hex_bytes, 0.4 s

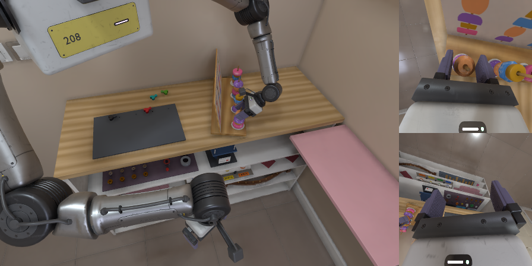R 26 598 195, 0 100 0, -73 0 -69, 94. L 193 729 747, -67 74 5, 7 0 100, 48. Base. Camera 1679, 1 76 65, 100 -1 0

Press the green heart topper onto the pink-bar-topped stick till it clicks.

8008008008008008000008198007A88008008006A9800800800
